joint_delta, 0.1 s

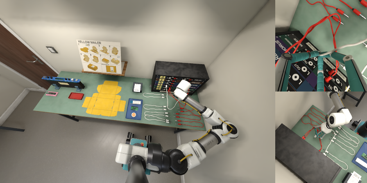R joints 89 62 -84 120 66 -99 -45, 597 -365 1018, 30 -29 -91, -13 93 -34, 1, tips 0 -13 200, 3 1 200, -5 1 202. Torso joints 353. Base. Camera 75 1 1862, 50 8 -86, 16 -99 -1

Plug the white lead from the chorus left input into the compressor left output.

R510499509505514484501504t500508498i489494496m516493494 B500500500
